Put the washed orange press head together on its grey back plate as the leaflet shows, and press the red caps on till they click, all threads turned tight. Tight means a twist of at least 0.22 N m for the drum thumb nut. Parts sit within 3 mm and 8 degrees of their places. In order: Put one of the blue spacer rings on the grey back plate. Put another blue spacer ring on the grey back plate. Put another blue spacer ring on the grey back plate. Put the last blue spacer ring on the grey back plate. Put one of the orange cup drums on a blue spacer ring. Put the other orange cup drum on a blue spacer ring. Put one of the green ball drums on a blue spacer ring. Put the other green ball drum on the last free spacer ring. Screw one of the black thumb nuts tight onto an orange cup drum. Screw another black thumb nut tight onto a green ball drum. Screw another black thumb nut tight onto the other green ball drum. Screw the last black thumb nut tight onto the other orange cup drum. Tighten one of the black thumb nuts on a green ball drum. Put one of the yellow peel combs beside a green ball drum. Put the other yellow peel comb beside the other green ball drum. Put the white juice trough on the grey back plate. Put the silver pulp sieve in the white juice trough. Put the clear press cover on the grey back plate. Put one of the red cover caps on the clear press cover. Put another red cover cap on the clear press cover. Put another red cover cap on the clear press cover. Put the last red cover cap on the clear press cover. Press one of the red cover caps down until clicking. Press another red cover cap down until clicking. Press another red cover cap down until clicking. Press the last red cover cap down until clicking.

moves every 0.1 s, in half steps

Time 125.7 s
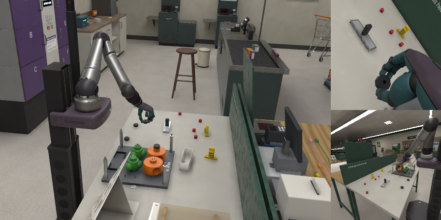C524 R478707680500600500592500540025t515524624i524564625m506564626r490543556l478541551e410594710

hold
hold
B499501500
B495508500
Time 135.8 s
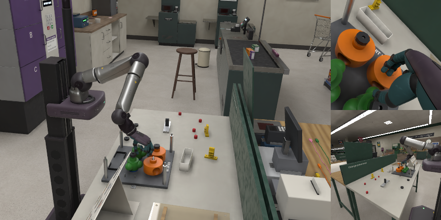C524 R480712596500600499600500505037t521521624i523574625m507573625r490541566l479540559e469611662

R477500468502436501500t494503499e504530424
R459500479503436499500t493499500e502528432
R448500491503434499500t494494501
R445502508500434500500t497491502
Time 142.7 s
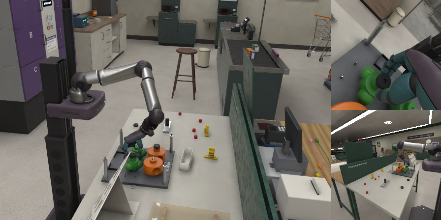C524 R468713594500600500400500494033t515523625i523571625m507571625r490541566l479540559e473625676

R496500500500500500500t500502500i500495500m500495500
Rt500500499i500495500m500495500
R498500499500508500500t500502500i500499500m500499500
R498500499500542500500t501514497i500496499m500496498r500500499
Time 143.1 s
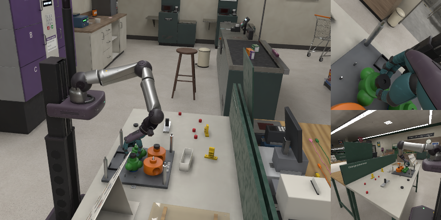C524 R467713594500600500400500495028t515523625i524567626m507567626r490541566l479540559e473625676

R500500500500584500500t502525493i499491497m499491496r500500497l500500497
R498500499500616500500t504531489i498486495m499486494
R497500498501628498500t504529490r500500497
R496498500501630498500i498485496m500486495r500500497l501501498
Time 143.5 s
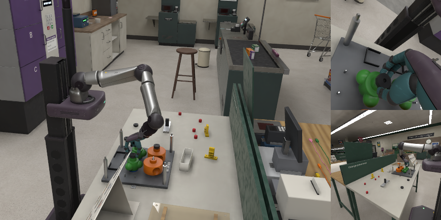C524 R468713594500600499408500540024t514527624i524567625m506566625r490541563l479540557e474627662

R496498500501630498500i498485496l501501498
R496498500503630499500r500500497l501501498e481476413
R496498500501632498500r500500497l500500498e476462422
R497498501501632498500
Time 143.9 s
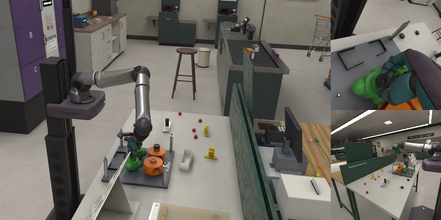C524 R467713594500600500461500592024t514526624i524566625m507566625r490541560l479541554e471624647

R497500501500632500500t505529489r500501497l500500498
R497498501500632500500
R497498501501632498500
R497498501501632498500r499501499l500501499
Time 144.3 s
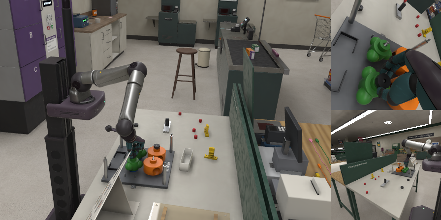C524 R467713594499600500545500589024t514527624i524566625m507566625r490541557l479541552e468617642

R497498501501630498500
R499498502500630500500e492456539
R499500502500630500500
R499500502497630501500
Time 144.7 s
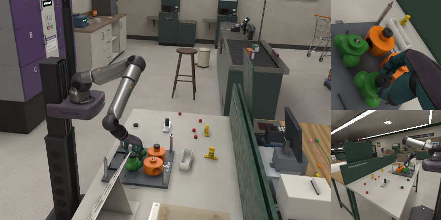C524 R467713594500600501594500533024t514527624i524566625m507566625r490542556l478542551e466609646

R499498502497630501500e494456587
R499498502497630501500
R499498502500630500500t506530490r500501499e489464607
R500498500500630500500
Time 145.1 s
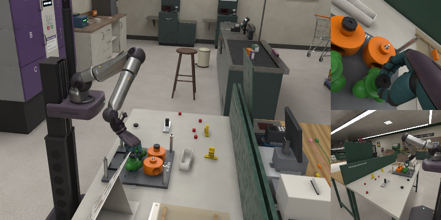C524 R467713594500600500591500458024t512526624i524565625m507566625r490542556l478542551e465602661

R498498499498624499500
R497498501497588501500t511530489
R496498500497548501500
Rt514530489i497489496m498485493
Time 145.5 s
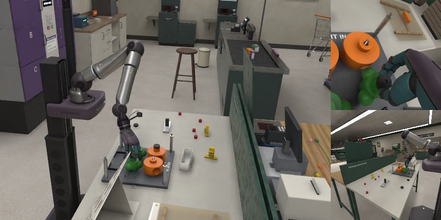C524 R468713594501600500555500416023t510527624i525564625m508568626r490543556l478542551e462597673

hold
hold
hold
R496498495499540502500
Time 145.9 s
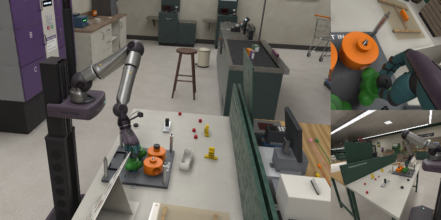C524 R468713594501600500553500415023t512527624i524564625m507568625r490543556l478542551e462597674

R496500495499578502500t513529490
R496498495500610500500
R493498496500612500500
R492498498501582503500
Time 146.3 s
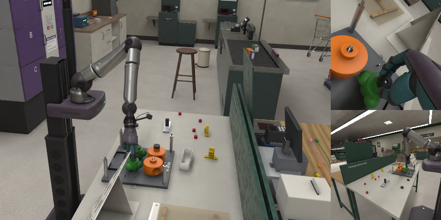C524 R468714594501600500506500400023t512527624i524563625m507568625r490543556l478542551e458592675

R489498499501546503500t514529489m498483493
R489498499
hold
hold
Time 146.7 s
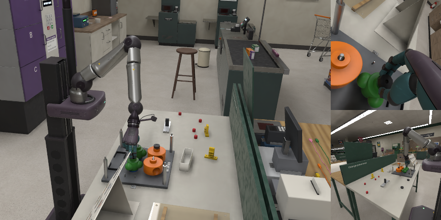C524 R469713594501600500488500401023t511528624i524563625m507569625r490543556l478542551e457591674

Rt517532486i497488495m498479491
Rt517535485i497486495m498477491
Rt517536484m498477490e507508508
Re509514517
Rt518536484e510520522
Re510520522
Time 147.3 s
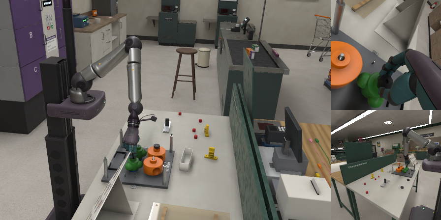C524 R469713594501600500488500401022t511528624i524563625m507569626r490543556l478542551e458593676

Re510520522
Re510522522
Re511524525
Re511524525
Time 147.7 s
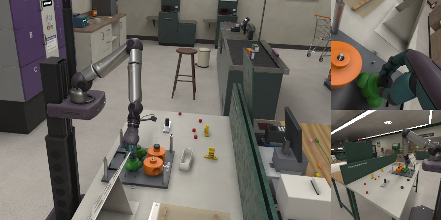C524 R468713594501600500488500401023t513528624i524563625m507569625r490543556l478542551e460595680

Rt513531487i497487495m498480492e511526525
Rt507513496i499495498m499491497
R489498499501502503500t500499500i500501500m500501500
Rt500497500i500503500m500503500
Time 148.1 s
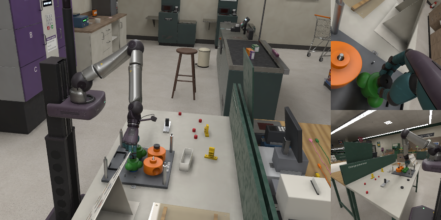C524 R468713594501600500487500401025t512527624i525564625m507570626r490543556l478542551e461598682

R490498497t500496500i499505500m500504500
R493484500499502502500t501485500i500514500m499513499r500500503l500499501
R495464504499500502500t502485500i500517500r500499504l501498505
R506446526500492500500t502490500i499513500m499506500r500498507l500499504
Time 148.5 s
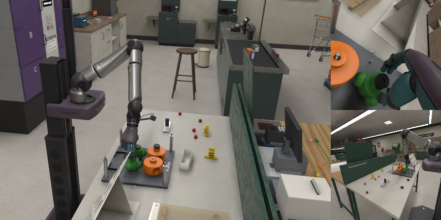C524 R467712594500600500486500401043t513518624i525574625m507579625r490542557l478541552e460597684

R513442554500484500500i499504500l500499503
R521452588500472500500i499499500m500498500r500501503l500500502
R525468613500460500500r500500502
R528486629500450500500r500500502l501500502
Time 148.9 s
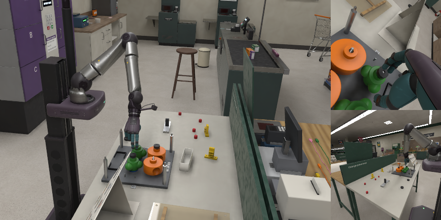C524 R470703607500600500500500400055t514512624i524582625m506582625r490542563l478540556e450589695

R529498634500446500500r500499503
R528506636500444500500r500500502l500500502
R525510637500444500500r500499501
R520514638500444500500
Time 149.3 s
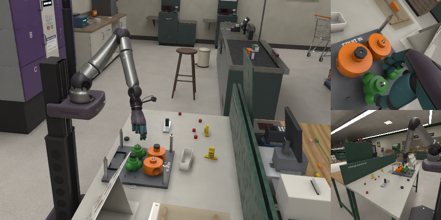C524 R476703630500600500532500405055t515512624i524582625m506582625r490541566l478540559e438585708

R514516637500444500500
R507516637502444501500l501499501
R499516638503444499500
R490514637503444499500
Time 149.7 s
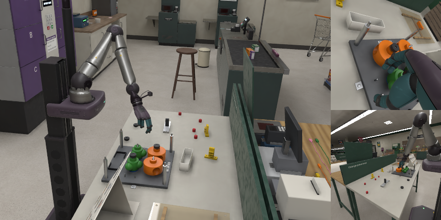C524 R478706654500600499561500421055t515512624i524582625m506582625r490540566l479539560e427584716

R483514638501444498500
R475514636500444500500
R467514633500444500500
R461516632502444501500
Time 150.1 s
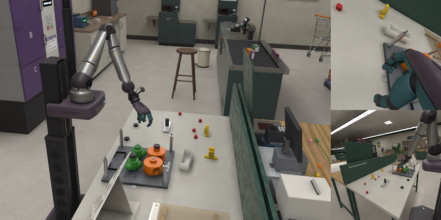C524 R475709678500600499583500445055t515512624i524582625m506582625r490540566l479539560e415584723

R455516631502444501500
R450518631502444501500
R449520630502444501500
R449528625503446499500
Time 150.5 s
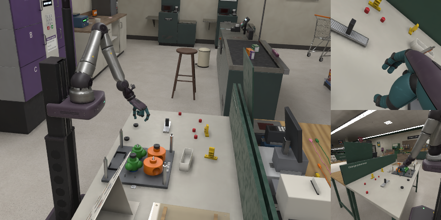C524 R468712700500600499597500475055t515512624i524582625m506582625r490540566l479539560e403584728

R451538622503448499500
R455554606502458501500
R463566589500468500500
R473570559500482500500
